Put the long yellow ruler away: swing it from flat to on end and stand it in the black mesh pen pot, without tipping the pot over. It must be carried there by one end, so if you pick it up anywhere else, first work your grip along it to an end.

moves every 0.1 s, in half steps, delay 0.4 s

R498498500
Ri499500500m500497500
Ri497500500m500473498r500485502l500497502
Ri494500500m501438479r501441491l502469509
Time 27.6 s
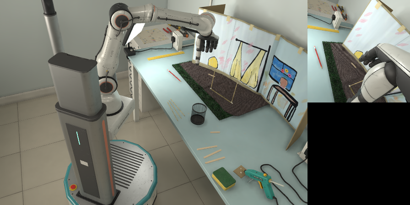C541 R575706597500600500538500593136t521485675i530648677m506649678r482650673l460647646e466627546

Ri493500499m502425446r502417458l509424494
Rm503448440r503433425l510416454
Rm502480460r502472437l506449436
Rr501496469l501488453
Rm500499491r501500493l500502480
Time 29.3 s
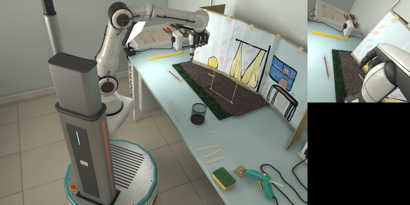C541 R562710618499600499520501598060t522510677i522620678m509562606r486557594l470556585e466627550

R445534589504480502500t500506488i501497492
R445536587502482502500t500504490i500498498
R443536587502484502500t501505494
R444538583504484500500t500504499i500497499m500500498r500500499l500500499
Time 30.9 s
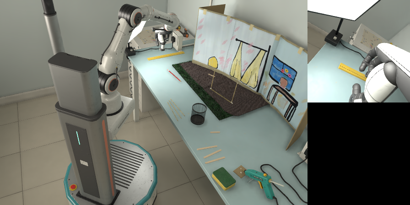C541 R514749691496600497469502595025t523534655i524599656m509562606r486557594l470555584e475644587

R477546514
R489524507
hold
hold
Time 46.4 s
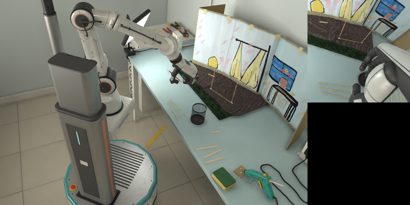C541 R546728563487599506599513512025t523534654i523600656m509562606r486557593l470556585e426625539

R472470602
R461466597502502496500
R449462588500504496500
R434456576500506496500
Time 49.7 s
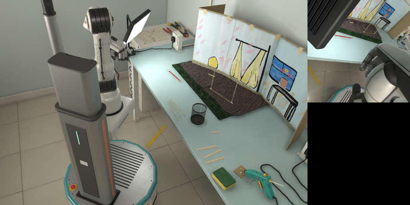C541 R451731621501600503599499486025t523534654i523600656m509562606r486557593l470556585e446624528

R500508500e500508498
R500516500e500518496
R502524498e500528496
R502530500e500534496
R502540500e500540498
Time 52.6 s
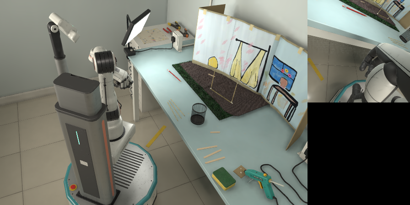C541 R451786621501600503599499486025t523534654i523600656m509562606r486557593l470556585e445678529

R502530500e503544492
R502522500e503534492
R500514500e500518496
R500506500
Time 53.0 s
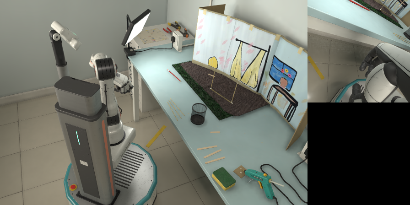C541 R451796621501600503599499486025t523534654i523600656m509562606r486557593l470556585e445687529

hold
hold
hold
R506512505
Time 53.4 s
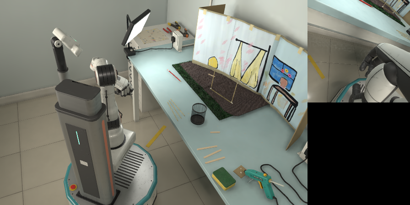C541 R451801621501600503599499486025t523534654i523600656m509562606r486557593l470556585e446695528

R509528513500504500500
R504552524500508500500
R497570536502512500500
R496586540502514500500
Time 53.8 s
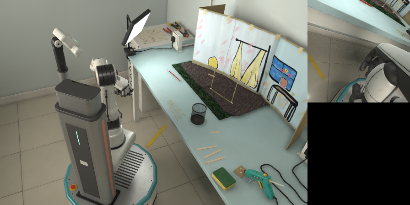C541 R452802621501600503599499486025t523534654i523600656m509562606r486557593l470556585e445694529

R500598540502512500500
R507602537502512500500
R513602531504512500500
R520604526504510500500
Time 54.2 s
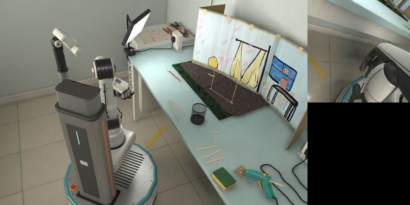C541 R452814627501600503598499479025t523534654i523600656m509562606r486557593l470556585e442694540

R526602523502508502500
R531600517502508502500
R535600515504508500500
R537600514504508498500
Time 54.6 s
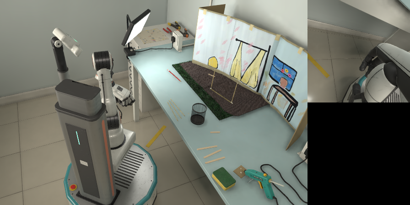C541 R454840635502600503595499469025t523534654i523600656m509562606r486557593l470556585e435699571

R539600512502508500500
R541600508502508500500
R541598508502506500500
R543600508502506498500
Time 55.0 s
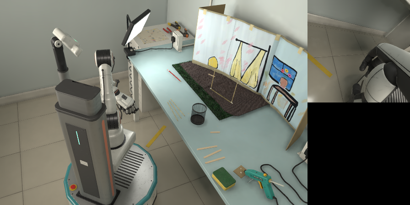C541 R462862639502600504593500463025t523534654i523600656m509562606r486557593l470556585e435710592

R543598508502506498500
R544598506502506500500
R544598506502506500500
R546598506502506498500
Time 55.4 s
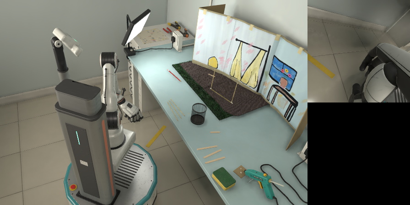C541 R471885641502600504590500457025t523534654i523600656m509562606r486557593l470556585e439725609

R546598504502506498500
R544596504502506498500
R544596504502506498500
R542596504502506498500
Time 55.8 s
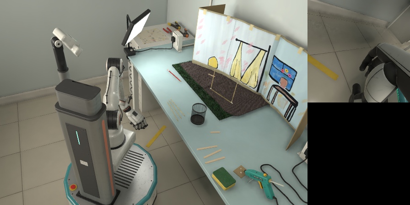C541 R480907642502600504588500453025t523534654i523600656m509562606r486557593l470556585e446744621

R538594504
R534586503502504498500
R530578503
R526570502502502498500
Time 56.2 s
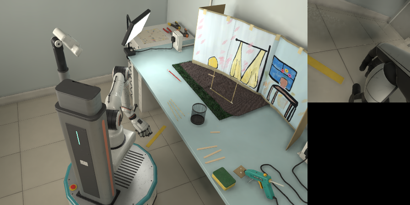C541 R490929643502600504586500449025t523534654i523600656m509562606r486557593l470556585e454765627

R520562502
R512548503
R506536503500500500500
R502518502
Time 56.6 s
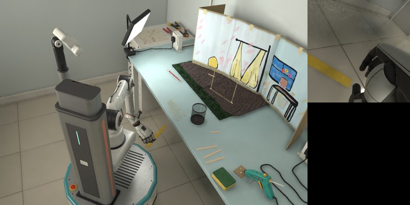C541 R496946643502600504585500447025t523534654i523600656m509562606r486557593l470556585e458779629

hold
hold
hold
hold
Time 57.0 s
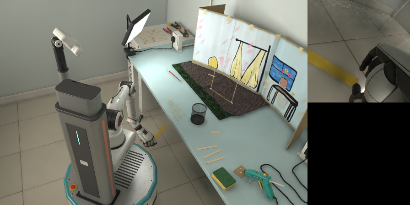C541 R498956643503600503584500446025t523534654i523600656m509562606r486557593l470556585e460792628

R502498502
hold
R500498502
hold
R500498500
hold
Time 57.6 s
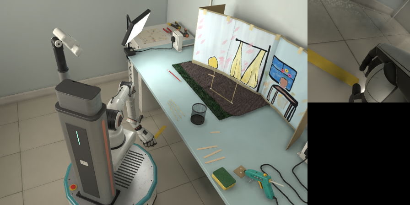C541 R498956643503600504584500446025t523534654i523600656m509562606r486557593l470556585e460792628

R502506502
R503518506
R504526504
R504530502
R502526502
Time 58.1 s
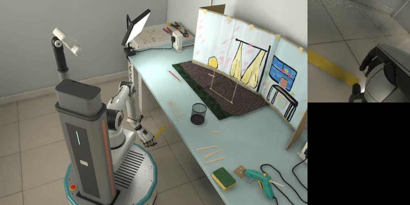C541 R498956644503600504584500446025t523534654i523600656m509562606r486557593l470556585e460793628

R500522502
R500514500
R500510500502500500500
Ri500500502
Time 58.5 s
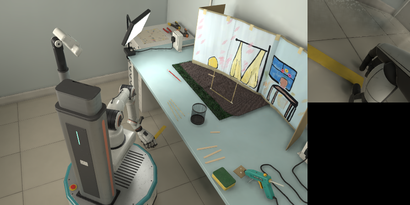C541 R499963645503600504584500446025t523534654i523600656m509562606r486557593l470556585e460800626

hold
Rt501500502
R498508502t501506501i500497502
R498506502
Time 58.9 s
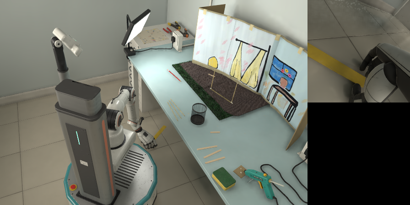C541 R499963645503600504584500445026t523534653i524600655m509562606r486557593l470556585e460801626

R500506500i500496501
Ri500496501
R498506502i500496501
Rt500502500
Rt500502500i500496501
Rt500502500
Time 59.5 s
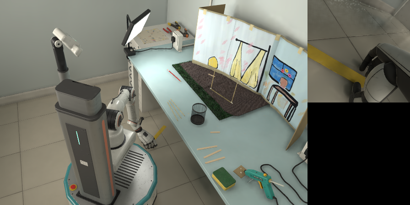C541 R499963644504600504584499445020t524538654i524598656m509562606r486557593l470556585e460800626

hold
Rt500502500i500495500
Ri500500501
hold
Ri500501501
Rt501501501
Ri500501501
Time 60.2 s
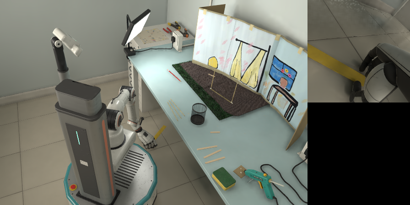C541 R499963644504600504584499445016t524542654i524597656m509562606r486557593l470556585e460800626

Rt501501501
Rt500501500
R500502500t500497500i500500501
Rt500500499i500497500m500500497r500500498l500500498
Rt500502498i500495499m500499495r500500496l501500496
Rt501504499r500500496
R498500502i501496499m500500495r500500496l501501496
Ri500497500m500500495r500500496l501501496
Rt500502500m500500496r500500496
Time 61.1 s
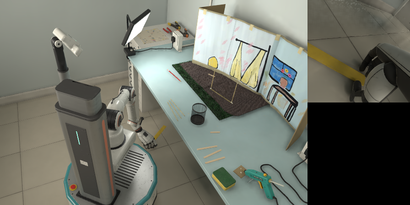C541 R499963644503600504584499446015t524543653i524596655m509561603r486557591l470556583e460800626

Rt500503499m500500496r499501496l500501497
Rt501505498i501495499m500500496r499501496l500501497
R500502500t501506498i501494499m500500496r500501496l500501497
Rt500507498i501493498m500501496r500501497l500501497
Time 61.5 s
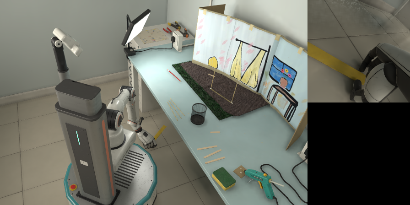C541 R499963645503600504584500446012t525545654i524594655m509561597r487557586l471557578e460800626

Rr500502498
Rm500502498l500501498
Rr499502499l500501499
Rr499502499
